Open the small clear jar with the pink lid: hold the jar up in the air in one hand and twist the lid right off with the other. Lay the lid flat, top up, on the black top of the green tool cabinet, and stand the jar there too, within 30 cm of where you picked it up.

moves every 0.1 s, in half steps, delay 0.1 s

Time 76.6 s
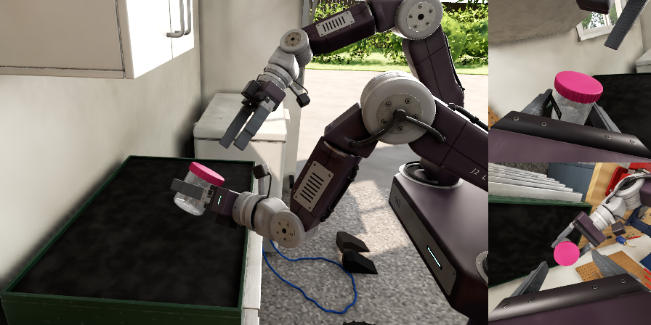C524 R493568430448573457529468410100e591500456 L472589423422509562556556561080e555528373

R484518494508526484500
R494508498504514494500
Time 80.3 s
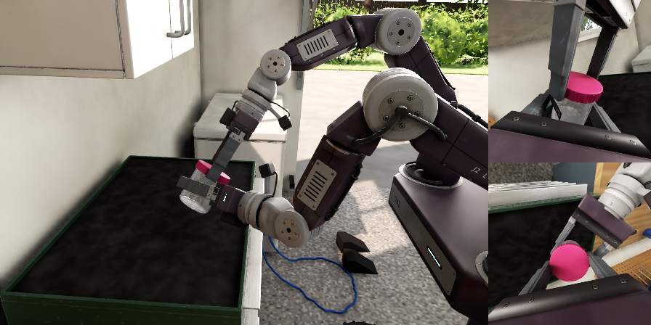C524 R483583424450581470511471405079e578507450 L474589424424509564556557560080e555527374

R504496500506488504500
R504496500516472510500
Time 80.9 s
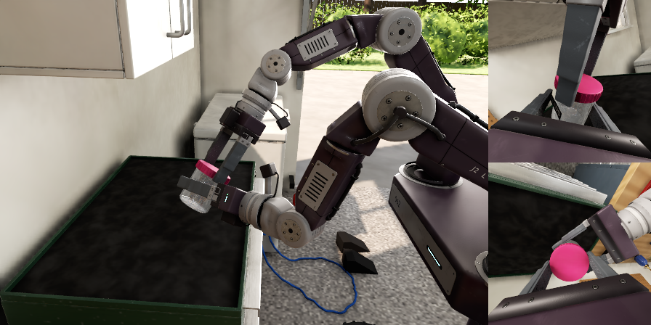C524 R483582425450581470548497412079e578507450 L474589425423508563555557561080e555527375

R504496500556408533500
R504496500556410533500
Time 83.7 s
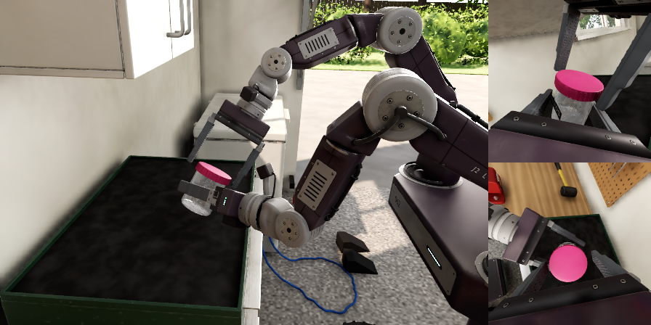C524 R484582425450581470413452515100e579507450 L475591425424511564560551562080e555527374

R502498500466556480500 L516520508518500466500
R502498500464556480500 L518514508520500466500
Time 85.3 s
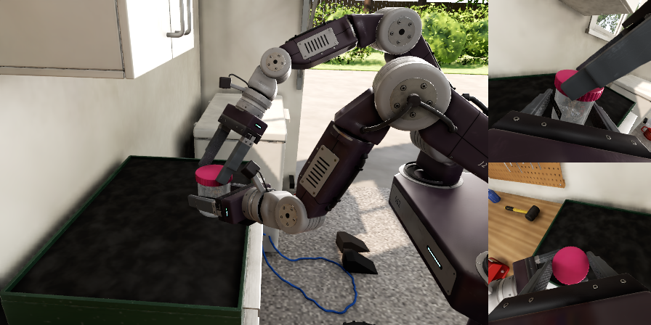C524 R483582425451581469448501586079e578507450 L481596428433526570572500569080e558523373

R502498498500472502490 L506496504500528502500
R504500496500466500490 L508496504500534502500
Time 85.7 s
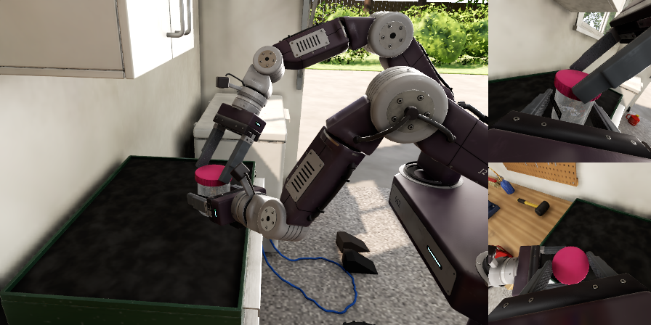C524 R484582424457581461433501575079e575509452 L481595429448526581584501554080e555526368

R504500498500462500500 L508498504500538502500
R504500498500464500500 L508498504500536502500
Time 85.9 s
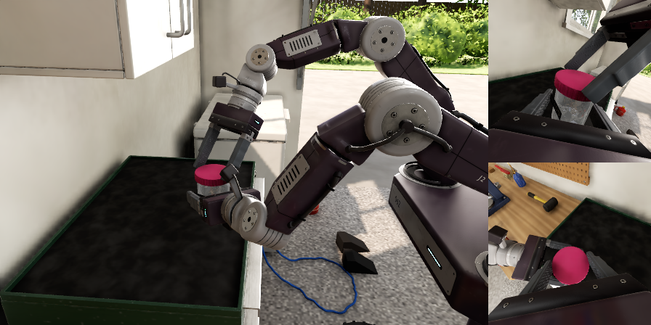C524 R484581424463581456424500565079e572512454 L482595430460526588591500542080e552530366

R504498498500468500500 L508500502500530500500
R504496498500476500500 L508498502500522500500
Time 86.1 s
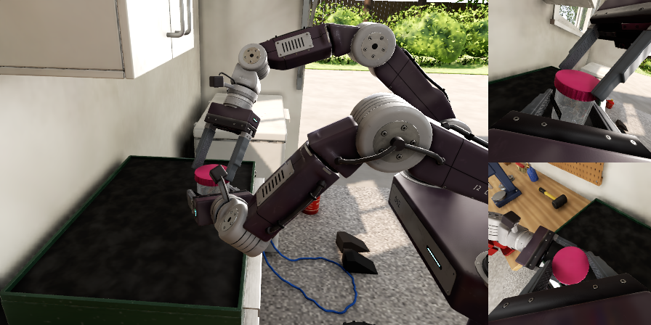C524 R484582424469581451416500554079e568515455 L482595430472526592596500529080e549535364

R504492498500488500500 L506498500500512502500
R504488498500496500500
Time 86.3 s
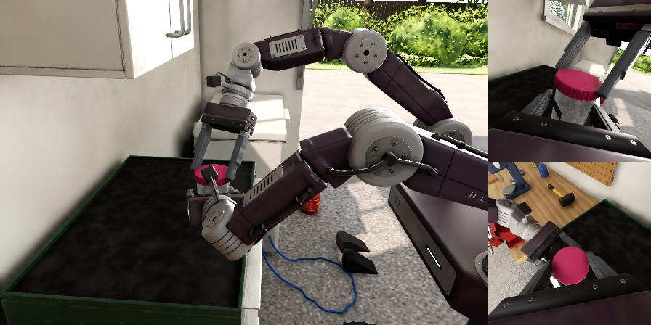C524 R484581424474581448411500546079e566518456 L482596430480526594598500520080e547539363

R504490498
hold
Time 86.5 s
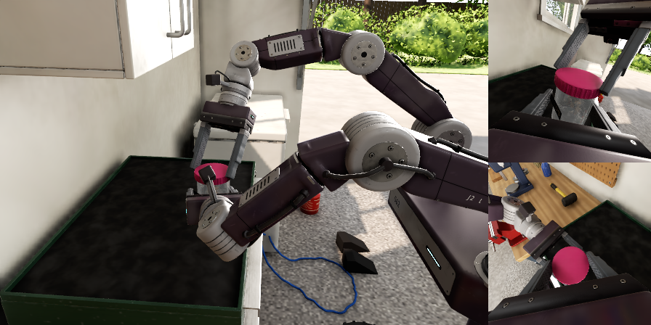C524 R484580424475582448410501544079e565519456 L483596430482526595598501518080e547540363

R502498500
hold
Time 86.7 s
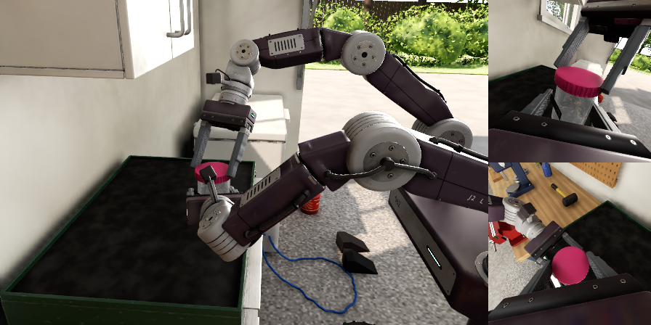C524 R484580424475582448410501544079e565519456 L483596430482526595598501518080e547540363

hold
hold
hold
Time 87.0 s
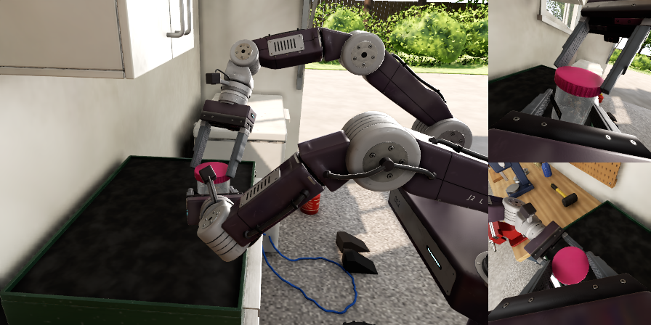C524 R484580424475582448410501544079e565519456 L483596430482526595598501519080e547540363

L504498502
L504498502
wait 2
R504480504 L504514500
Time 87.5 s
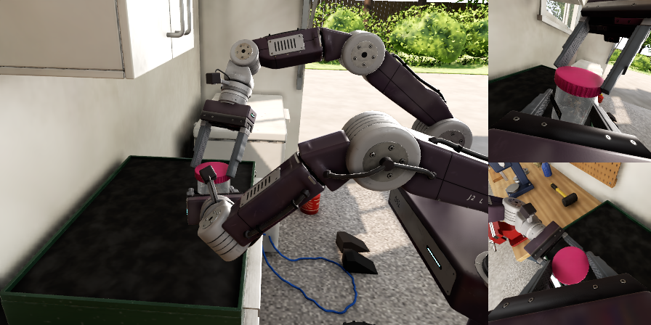C524 R484580424475582448410501544079e565519456 L483596431482526595598501519080e547540363

R508464512 L502530498500498500500
R521472542 L490532482500486500500
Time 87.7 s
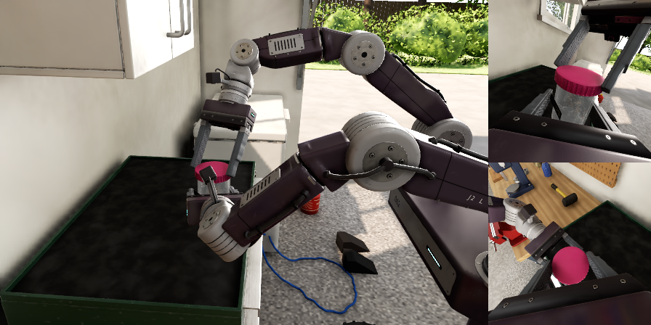C524 R484579424475581448410501544079e565519456 L483597431482526595598501518080e547541363

R531496568 L477526462500476500500
R521532566 L467518448500472500500
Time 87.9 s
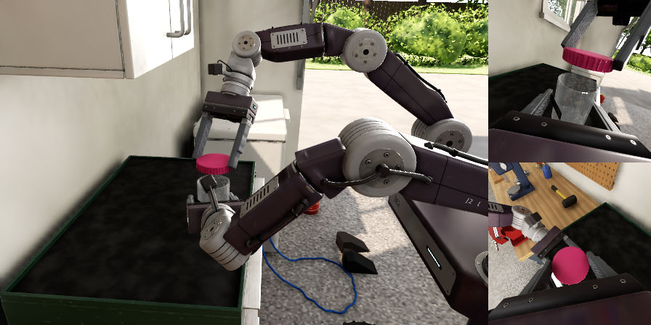C524 R486575428475581448410500544079e567517458 L482601429478526594597501522080e546542363

R503566548 L461516439498472500500
R488590528 L457516437498474500500
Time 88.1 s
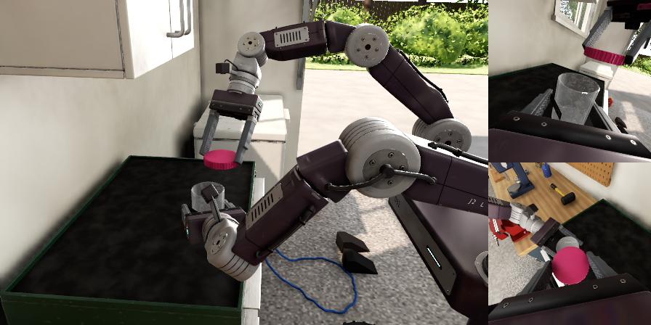C524 R488578435474581447410500544079e568516461 L478603424469526592595501532080e546542360

R482594514 L453520439500474498500
R482594506 L453524449500474498500
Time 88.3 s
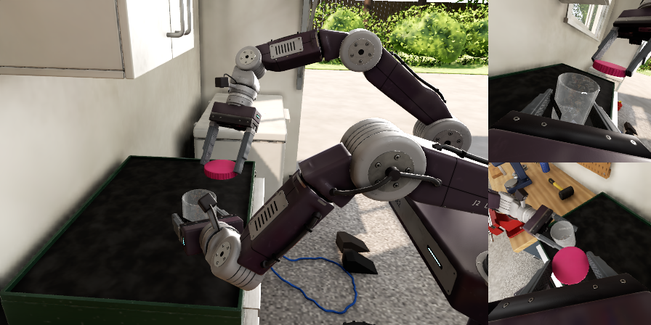C524 R487587439475581447410501544079e565519463 L474605417460526588591501541080e546542358

R486592504 L455524459500476500500
R490584502500500502500 L464520476500480502500
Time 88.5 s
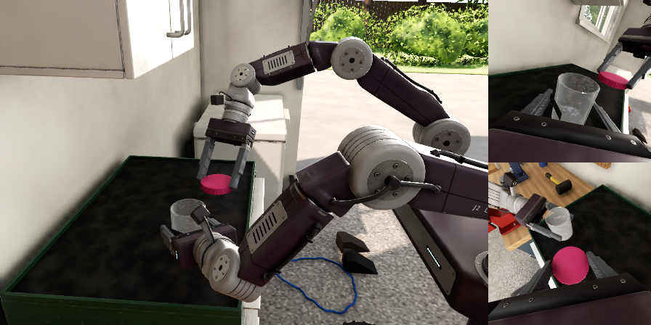C524 R484598439476581447410501544079e562524464 L468607411453526584587500549080e546544356

R494576502 L476516490500484500500
R496564500 L490510498
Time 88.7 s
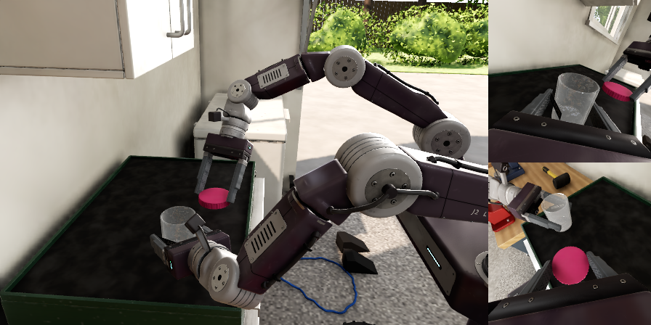C524 R483607440475581447410501543079e559529465 L464610408447526580583500555080e545546356

R498552500
R500540500
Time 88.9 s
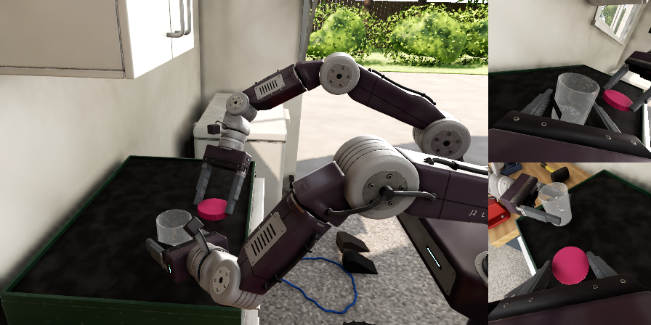C524 R482615440475581447410501543079e557533465 L462612408444526578581500558080e545547356

R502530500
R502518500
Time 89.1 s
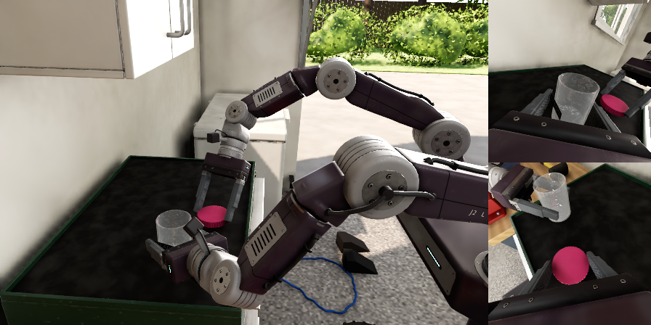C524 R482619440475581447410501543079e556535465 L462612408444526578581500559080e545547356

R502510500
hold
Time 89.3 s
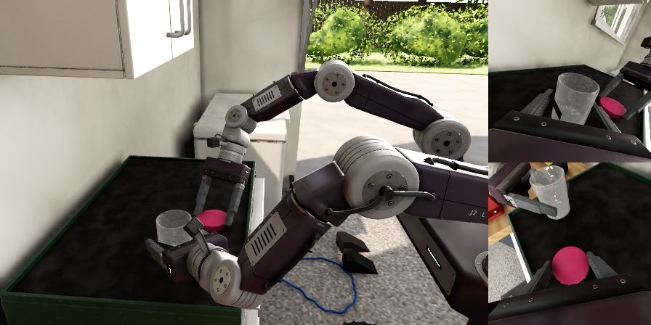C524 R482622440475581447410501544079e555537465 L462612408444526578581500559080e545547357

hold
hold
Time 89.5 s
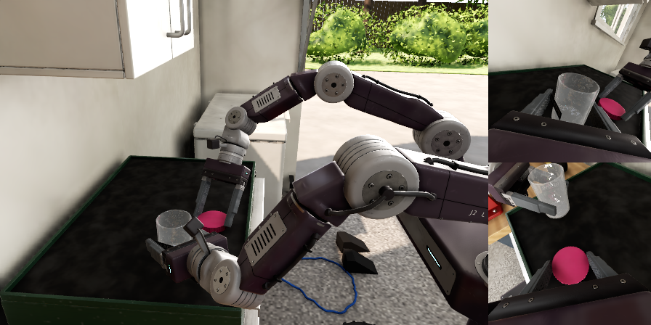C524 R482623440475581447410500544079e555537465 L462612408444526578581500558080e545547357

hold
R504502498
hold
R502504500
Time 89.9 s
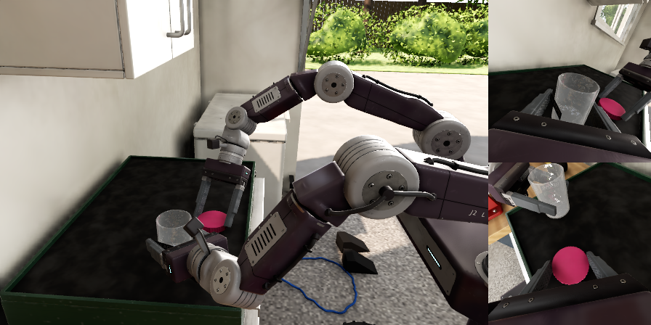C524 R482623440475581447410500544079e555537465 L462611408444526578581500558080e545547356

R502504500
R502504500
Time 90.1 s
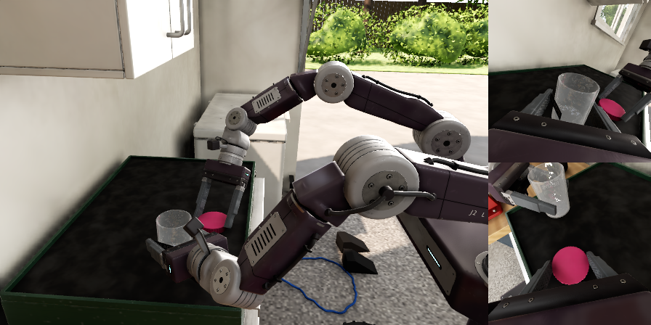C524 R482623440475581447410501544079e555537465 L462612408444526578581500558080e545547357

R502498500
hold
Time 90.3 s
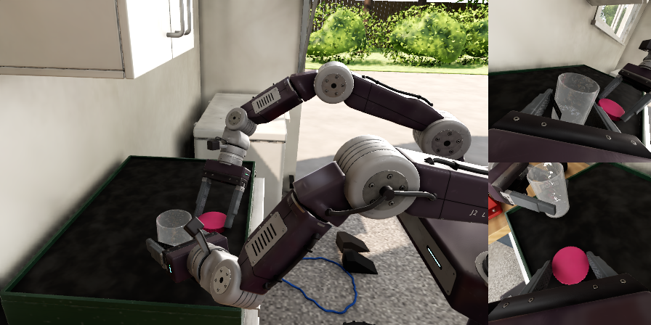C524 R482623440475581447410500544079e555537465 L462611408444526578581500558080e545547356

hold
hold
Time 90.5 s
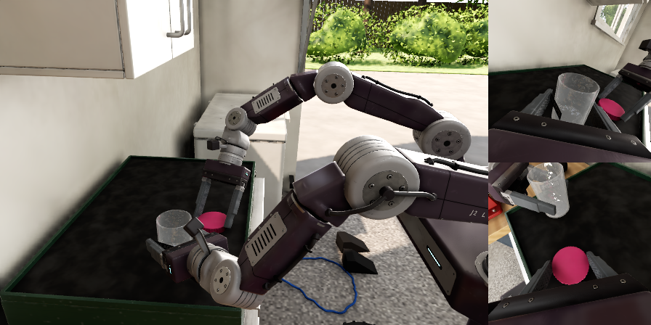C524 R482623440475581447410500544079e555537465 L462612408444526578581500558080e545547357

hold
hold
R504498500500500500525
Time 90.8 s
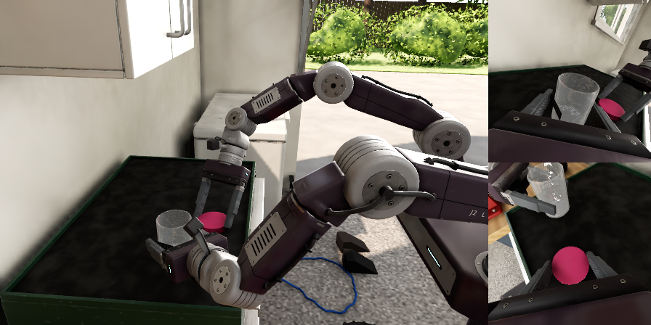C524 R482623440475581447410500544079e555537465 L462611408444526578581500558080e545547357

hold
hold
hold
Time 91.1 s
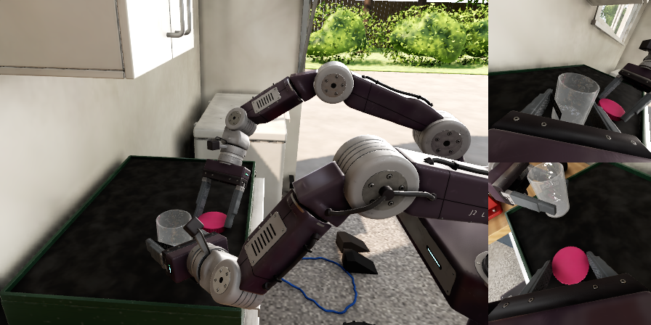C524 R482623440475581447410501544079e555537465 L462611408444526578581500558080e545547357

hold
R502498498
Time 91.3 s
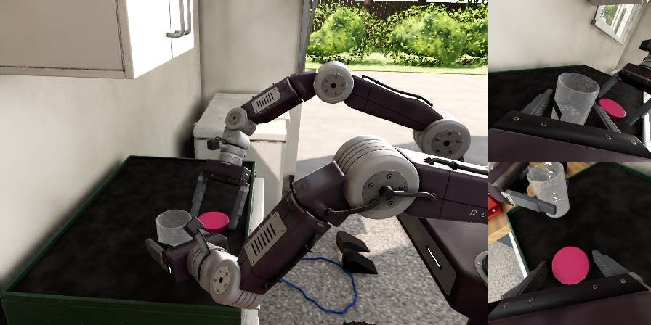C524 R482623440475581447410501544104e555537465 L462612408444526578581500558080e545547356

R504490502 L502502500
R508474510 L502510500
R514452524 L504516500
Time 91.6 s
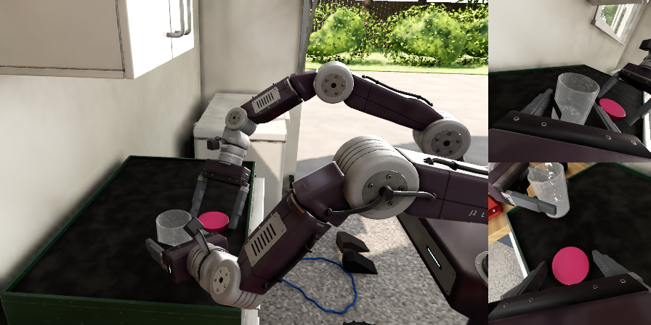C524 R482623440475581447410501544104e555537465 L462612408444527578581500558080e545547357

R520428536 L504516500
R523412542 L502514500
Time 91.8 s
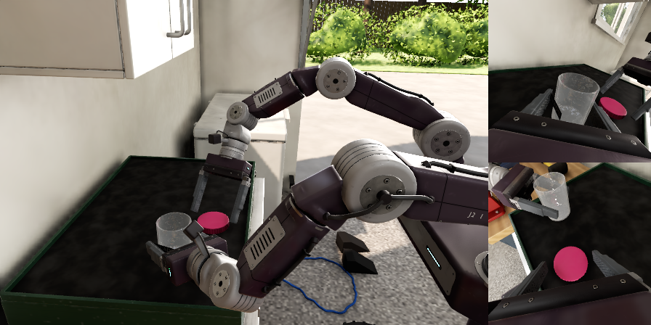C524 R483618442475581447410500544104e557534466 L462614408444526578581500558080e544549356

R525404544 L502512500
R523410542 L504508500
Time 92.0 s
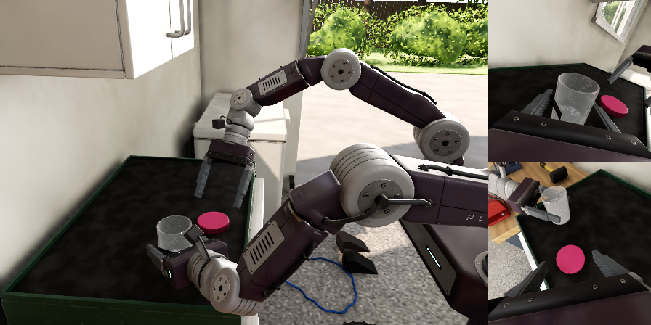C524 R485609447474581447410500544104e560528468 L462615408444526578581500558080e544550356

R520424536 L502504498
R516446526 L502502498
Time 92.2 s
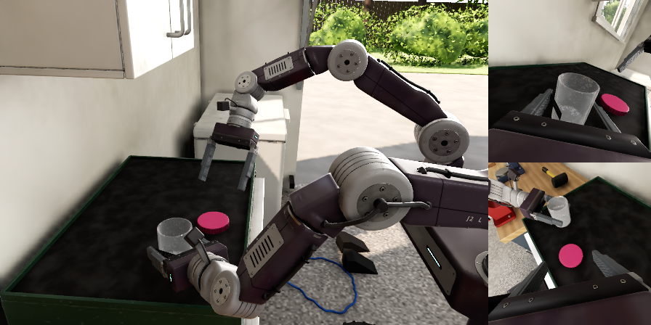C524 R487602450474581448410500544104e563524470 L462617408444526578581500558080e544551357

R510472512
hold
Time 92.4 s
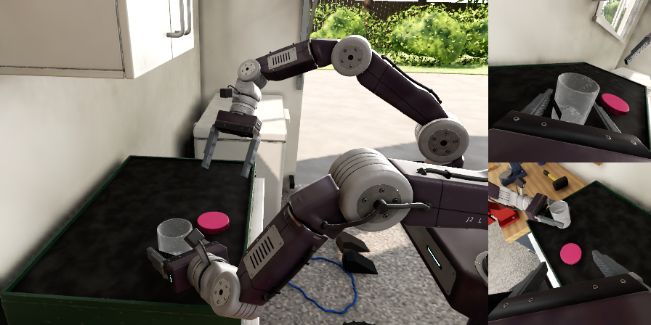C524 R489593455475581448410500544104e565522471 L462617408444526578581500558080e544552356

hold
hold
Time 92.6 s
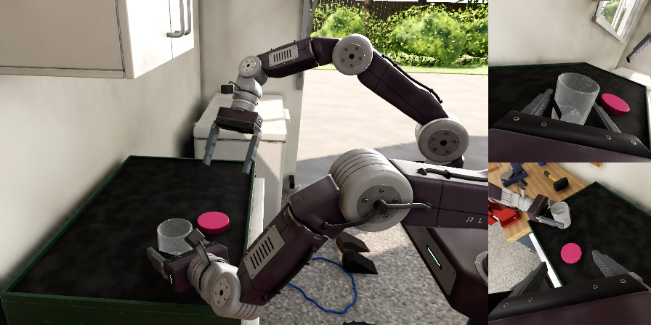C524 R489592455475581447410500544104e566522471 L462617408444526578581500558080e544552356

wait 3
R500500498
hold
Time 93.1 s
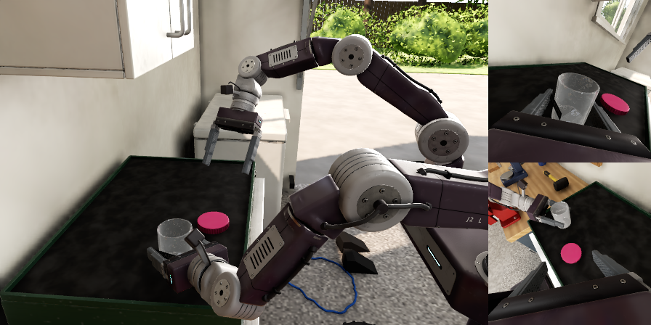C524 R489592455475581447410501544104e565522471 L462617408444526578581500558080e544552356

hold
hold
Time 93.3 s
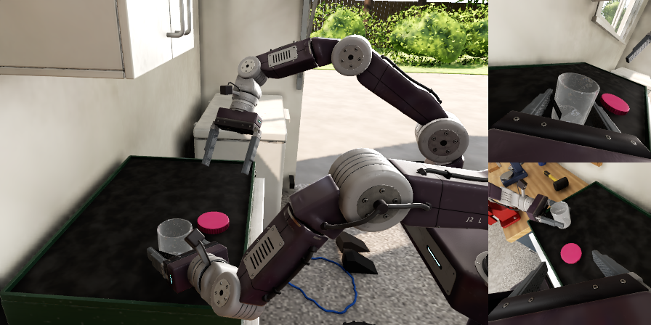C524 R489593455475581447410501544104e565522471 L462617408444526578581500558080e544552356

L502500500500500500531
hold
hold
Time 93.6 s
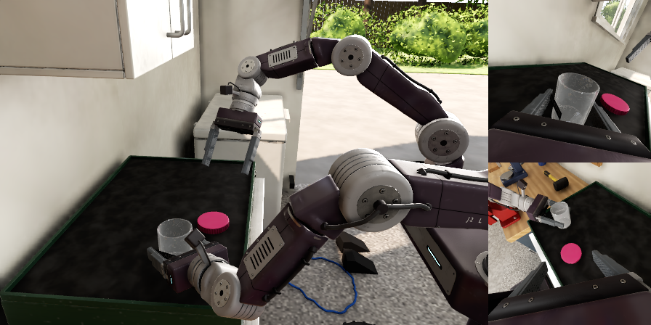C524 R489593455475581447410501544104e565522471 L462617408444526578581500558085e544552356

R502498500
L508490492
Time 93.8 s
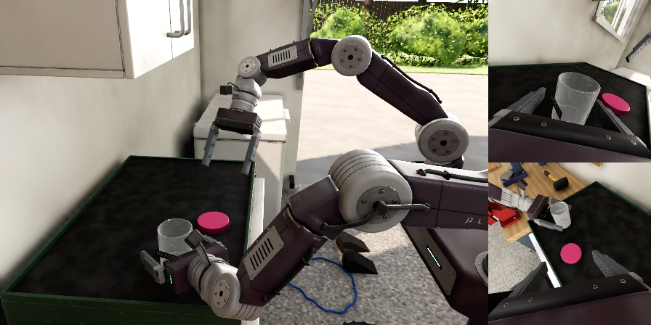C524 R489593455475581447410501544104e565522471 L462617408444526578581500558110e544552356

L520480476
L533466456
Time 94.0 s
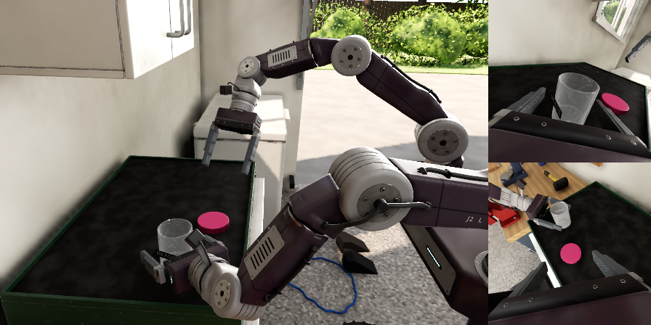C524 R489593455475581447410501544104e565522471 L463616407444526578581500559110e544551356

L545454439
L553446429
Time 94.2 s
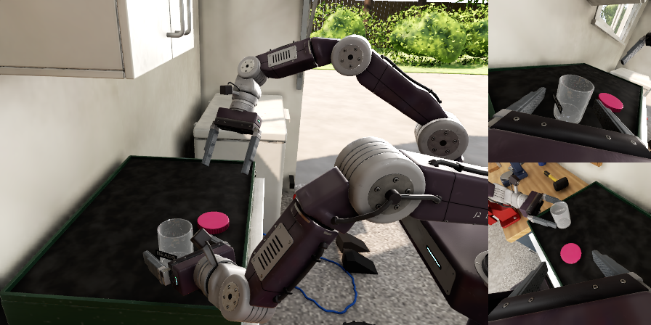C524 R489593455475581447410501544104e565522471 L467613402443526578581500559110e545547353

L555444425
L551450433
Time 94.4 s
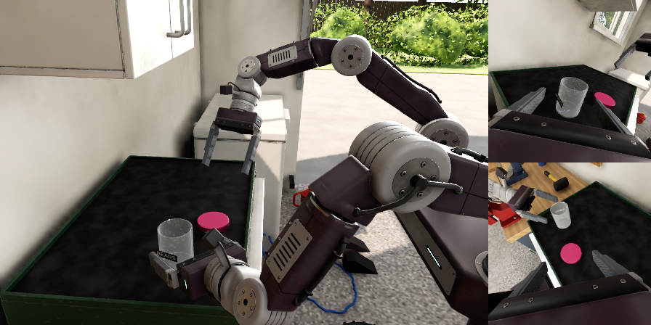C524 R489593455475581447410501544104e565522471 L472607394443526578581500559110e548540349

L543458447
L530472464
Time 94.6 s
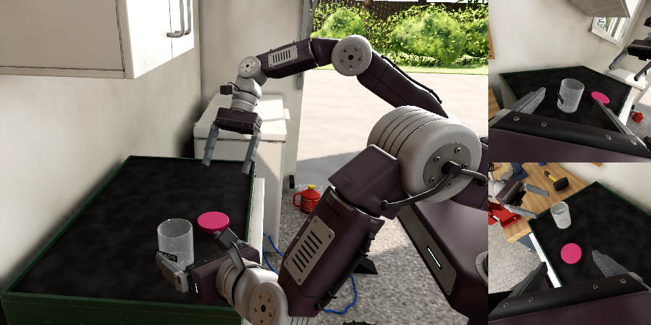C524 R489593455475581447410501544104e565522471 L477602387443526578581500559110e552533344

L514486482
hold
